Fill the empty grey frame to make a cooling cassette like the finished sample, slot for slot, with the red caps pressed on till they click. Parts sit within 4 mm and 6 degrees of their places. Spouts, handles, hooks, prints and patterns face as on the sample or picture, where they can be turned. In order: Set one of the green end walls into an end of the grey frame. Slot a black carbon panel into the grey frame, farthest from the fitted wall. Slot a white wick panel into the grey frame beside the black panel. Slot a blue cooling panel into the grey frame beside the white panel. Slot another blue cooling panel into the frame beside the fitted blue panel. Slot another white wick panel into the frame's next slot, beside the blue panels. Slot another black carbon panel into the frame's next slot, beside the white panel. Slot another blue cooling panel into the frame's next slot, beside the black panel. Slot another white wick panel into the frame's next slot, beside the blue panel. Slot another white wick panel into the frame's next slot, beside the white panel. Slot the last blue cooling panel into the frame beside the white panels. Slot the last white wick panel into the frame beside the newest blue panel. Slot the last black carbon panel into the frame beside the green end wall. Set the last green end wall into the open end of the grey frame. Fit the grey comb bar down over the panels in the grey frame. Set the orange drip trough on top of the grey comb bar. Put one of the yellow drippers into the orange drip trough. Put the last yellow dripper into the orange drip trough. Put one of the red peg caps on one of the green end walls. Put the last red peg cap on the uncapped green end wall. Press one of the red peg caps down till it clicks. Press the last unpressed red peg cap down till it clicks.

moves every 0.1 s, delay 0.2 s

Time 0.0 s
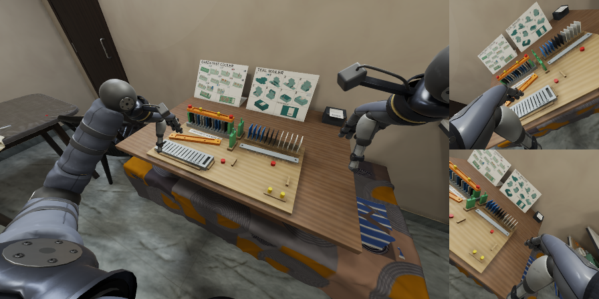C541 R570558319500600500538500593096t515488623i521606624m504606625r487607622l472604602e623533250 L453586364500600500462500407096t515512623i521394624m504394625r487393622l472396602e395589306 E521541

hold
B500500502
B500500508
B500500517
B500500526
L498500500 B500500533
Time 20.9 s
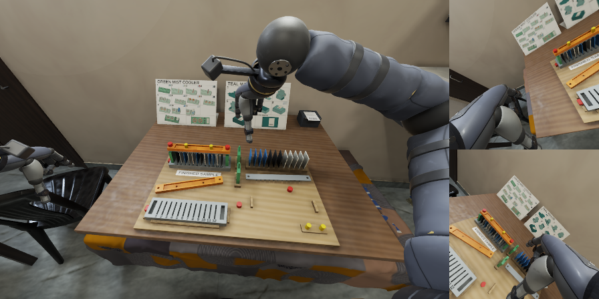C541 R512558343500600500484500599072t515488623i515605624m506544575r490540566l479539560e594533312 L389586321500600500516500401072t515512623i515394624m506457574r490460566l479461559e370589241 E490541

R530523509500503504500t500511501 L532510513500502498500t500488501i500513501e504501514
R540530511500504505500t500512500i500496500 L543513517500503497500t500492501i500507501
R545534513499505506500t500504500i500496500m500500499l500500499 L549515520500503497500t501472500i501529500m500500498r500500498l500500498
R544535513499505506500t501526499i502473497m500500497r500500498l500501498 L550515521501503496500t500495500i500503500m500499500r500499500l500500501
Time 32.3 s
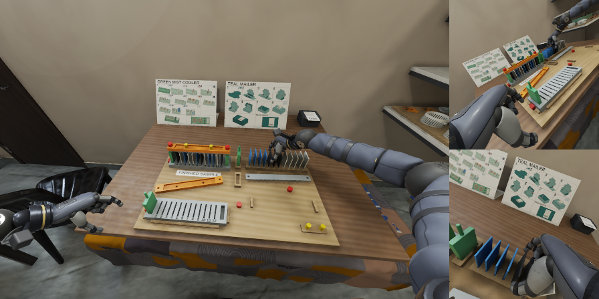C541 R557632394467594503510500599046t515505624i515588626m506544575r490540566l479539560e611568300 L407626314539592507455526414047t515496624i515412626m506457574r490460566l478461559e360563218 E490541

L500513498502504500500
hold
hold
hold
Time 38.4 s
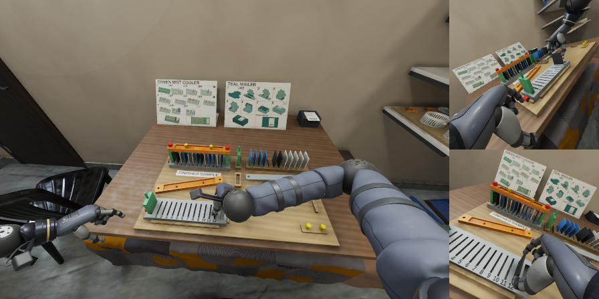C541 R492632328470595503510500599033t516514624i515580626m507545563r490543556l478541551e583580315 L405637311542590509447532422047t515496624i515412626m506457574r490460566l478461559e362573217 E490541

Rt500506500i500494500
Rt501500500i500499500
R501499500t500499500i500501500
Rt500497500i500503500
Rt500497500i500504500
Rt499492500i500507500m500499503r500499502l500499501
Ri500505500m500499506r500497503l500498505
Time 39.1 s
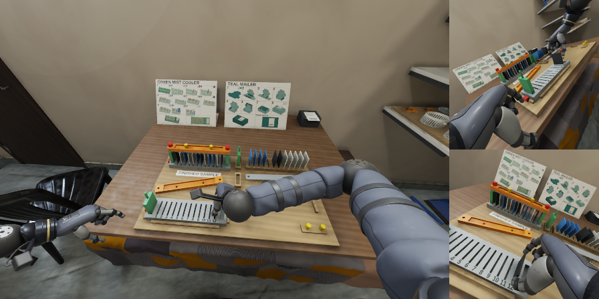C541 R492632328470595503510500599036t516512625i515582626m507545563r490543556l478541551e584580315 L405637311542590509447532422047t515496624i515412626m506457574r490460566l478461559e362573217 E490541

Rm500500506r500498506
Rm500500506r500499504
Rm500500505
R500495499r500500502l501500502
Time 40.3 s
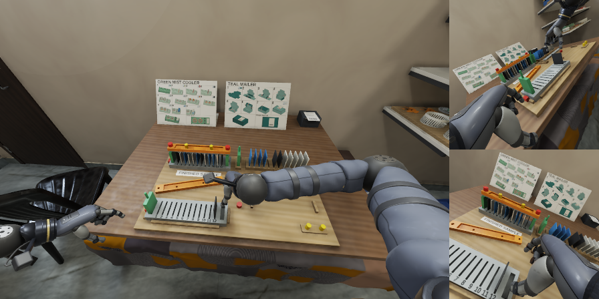C541 R500624334470595503510500599046t516505625i515589626m507544574r490540565l478539559e595573311 L405637311542590509447532422047t515496624i515412626m506457574r490460566l478461559e362573217 E490541

R543498534
R544498533
R544498534
R543498534e518487483
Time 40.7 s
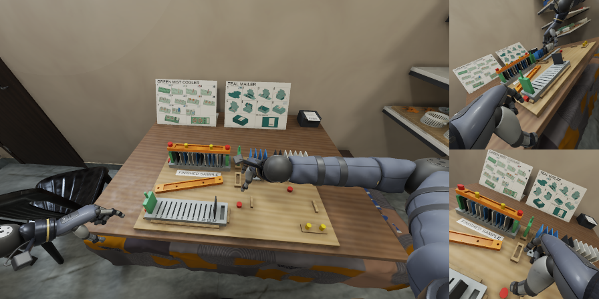C541 R521623351469595503510501599046t516505625i515589626m507544574r490540566l478539560e610566301 L405637311542590509447532422047t515496624i515412626m506457574r490460566l478461559e362572217 E490541

R543498534
R543498534
R543498533501500501500
R543498533
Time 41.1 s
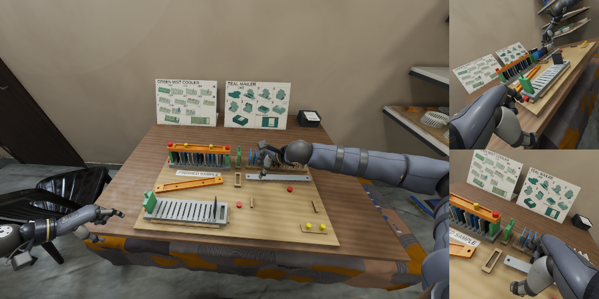C541 R539622365469595502510501599046t515505625i515589626m507544574r490540566l478539560e618562293 L405637311542590509447532422047t515496624i515412626m506457574r490460566l478461559e362572217 E490541

R543498534
R543498534
R543499534
R536507529e495500506
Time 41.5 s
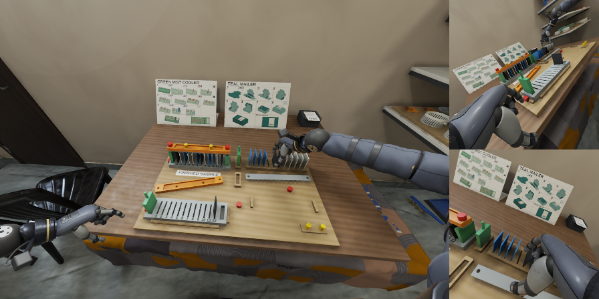C541 R558621379468595503510500600046t515505625i515589626m507544574r490540566l478539560e620560290 L405637311542590509447532422047t515496624i515412626m506457574r490460566l478461559e362572217 E490541

R525521520e493504508
R515527511
R506525504
R501516500
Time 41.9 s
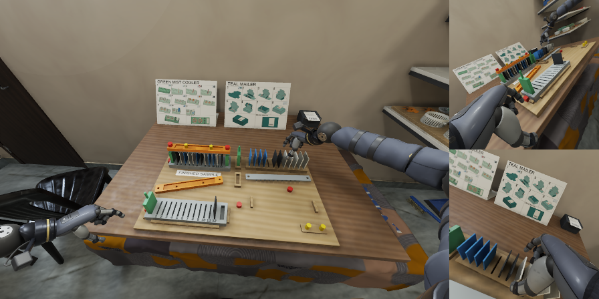C541 R573625391467594503510500599046t515505625i515589626m507544574r490540566l478539560e618561293 L405637311542590509447532422047t515496624i515412626m506457574r490460566l478461559e362572217 E490541

R499507499
hold
R500500500
R500500500
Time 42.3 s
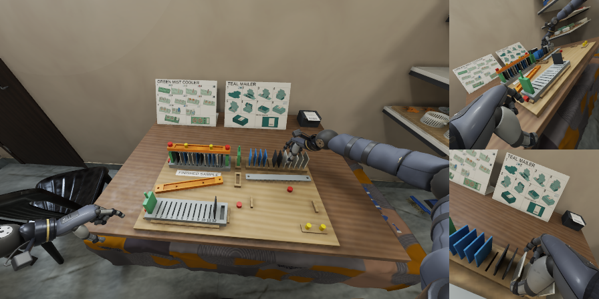C541 R575632392468595503510500600046t515505625i515589626m507544574r490540566l478539560e617564294 L405637311542590509447532422047t515496624i515412626m506457574r490460566l478461559e362572217 E490541

Rt500507500i500493500
R500499500t500511500i500490500
Ri500490500
Rt500501500i500499500
Rt500504499i501495499m500500498r500500499l500500498
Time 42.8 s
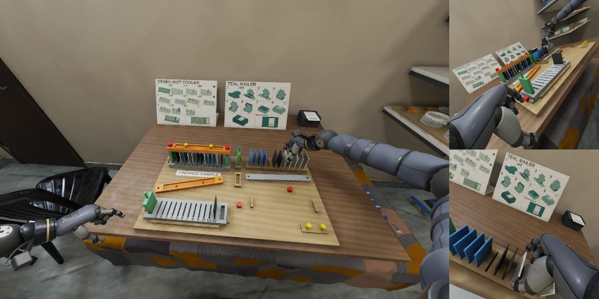C541 R575632392468595503510500599038t516511625i515583626m507544574r490540566l478539560e617564294 L405637311542590509447532422047t515496624i515412626m506457574r490460566l478461559e362572217 E490541

Rt500509499i501491499m500500497r500500497l501500497
Rt500510499i500490499m500500497
Rt501513499i501488499m500500497r500500497l501501497
Ri501488499m500500497r500500497
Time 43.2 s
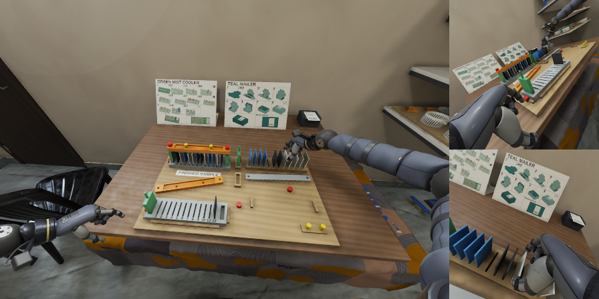C541 R575632392468595503510500599034t515513624i516580625m507544573r490540564l479539558e617564294 L405637311542590509447532422047t515496624i515412626m506457574r490460566l478461559e362572217 E490541

Rm500500497l500500498
Rm500500497r500500497l500500498
hold
Rm500500497r500501497l500501498
R500495500
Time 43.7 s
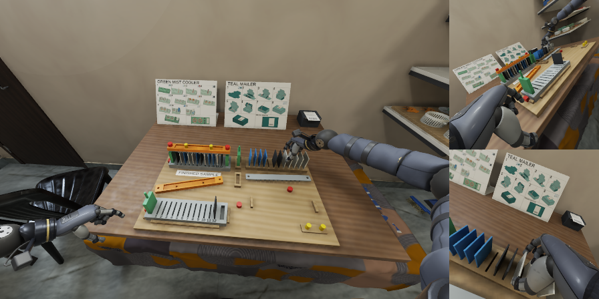C541 R575632392468595503510500599033t515513624i515579625m507544568r490540560l479540554e617564294 L405637311542590509447532422047t515496624i515412626m506457574r490460566l478461559e362572217 E490541

R501485500m500500497l500501498
R502471500r499501498
R502459499
R500450498m500501499l500501499
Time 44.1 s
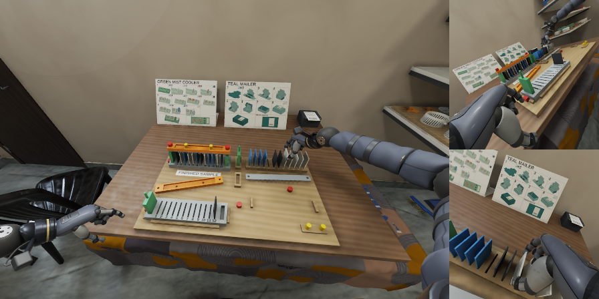C541 R575628392468595503510500599033t515513625i515579625m507544564r490541557l478541552e617563294 L405637311542590509447532422047t515496624i515412626m506457574r490460566l478461559e362572217 E490541

R495446496
R485451491e504482497
R469464484500499499500
R458480478
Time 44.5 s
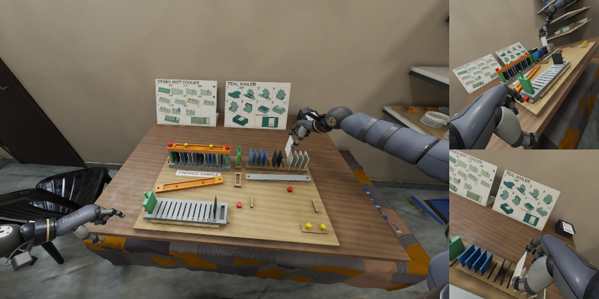C541 R574607391468595504510500599034t515513625i515579625m507545563r490542556l478542551e620557291 L405637311542590509447532422047t515496624i515412626m506457574r490460566l478461559e362572217 E490541

R452495475499500499500
R450503475
R449506475
R449506475500500500500
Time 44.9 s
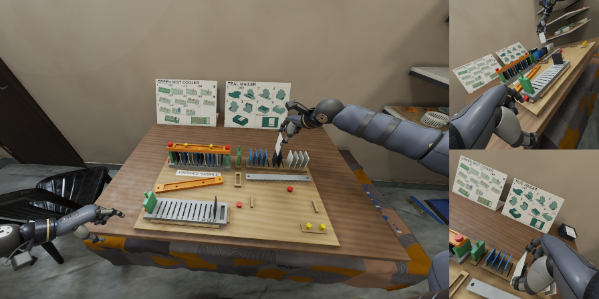C541 R556600382469595503510500600034t515513625i515579625m507545563r490542556l478542551e620553292 L405637311542590509447532422047t515496624i515412626m506457574r490460566l478461559e362572217 E490541

R449506474e484500518
R449506474e481500520
R450506474e476500523
R450507474499500499500
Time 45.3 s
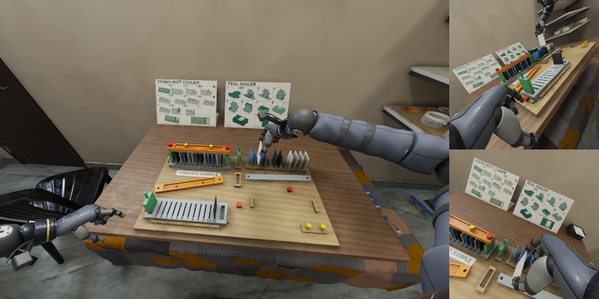C541 R534603371470595504510500599034t515513625i515579625m507545563r490542556l478542551e615555298 L405637311542590509447532422047t515496624i515412626m506457574r490460566l478461559e362573217 E490541

R450505475
R449506475
R449506474
R451506472e458503523
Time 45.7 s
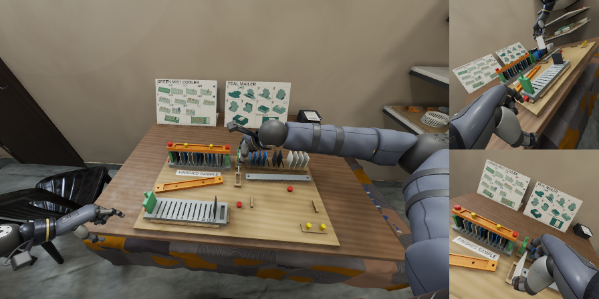C541 R512605360471596503510500599034t515513625i515579625m507545563r490542556l478542551e604555308 L405636311542590509447532422047t515496624i515412626m506457574r490460566l478461559e362572217 E490541

R454506469
R463507462500500499500
R476508453
R488516453
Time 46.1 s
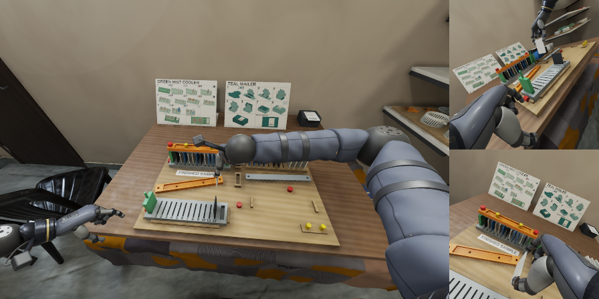C541 R492608348471596503510500599034t515513625i515579625m507545563r490542556l478542551e587557318 L405637311542590509447532422047t515496624i515412626m506457574r490460566l478461559e362572217 E490541

R496530461e486517502
R499535475
R500531489
R500521497499499499500
